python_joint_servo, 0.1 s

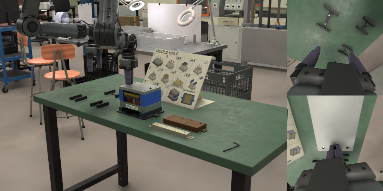R joints -19 10 -33 104 19 -82 96, 254 -111 147, 0 0 -100, -99 -17 0, 8. L joints -21 4 -8 108 -9 -86 -53, 301 200 170, 0 0 -100, -94 -34 0, 94. Torso joints 767. Base. Camera -1060 -1389 622, 71 64 -29, 66 -75 -2
right.servo_j([-0.340, 0.180, -0.579, 1.821, 0.334, -1.433, 1.670])
right.gripper.move(0.008)
left.servo_j([-0.365, 0.066, -0.137, 1.878, -0.151, -1.505, -0.921])
left.gripper.move(0.094)
torso.move(0.767)
base.move(0.000, 0.000, 0.000)

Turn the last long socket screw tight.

right.servo_j([-0.340, 0.178, -0.581, 1.821, 0.352, -1.433, 1.688])
right.gripper.move(0.000)
